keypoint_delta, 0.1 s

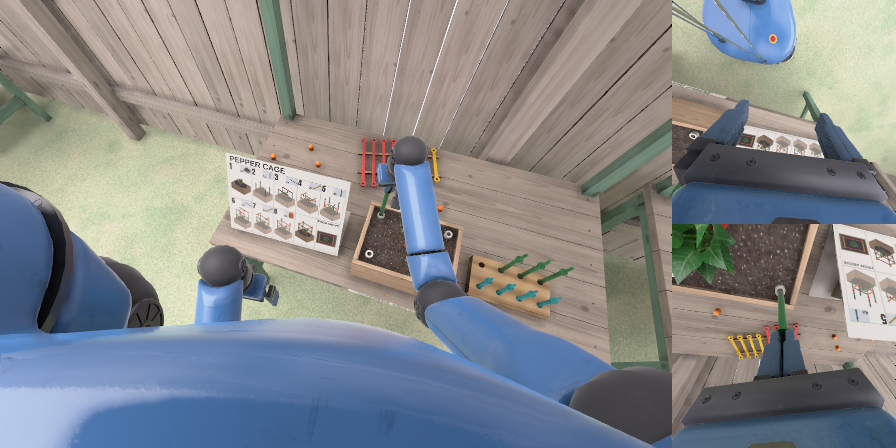R 154 718 475, -2 97 26, -100 0 -6, 8. L -198 718 162, 0 100 0, -98 0 19, 94. Base. Camera 1699, 0 90 44, 100 0 0

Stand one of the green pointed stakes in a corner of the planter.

R501507500492499499508499500 L500500500 B500500500
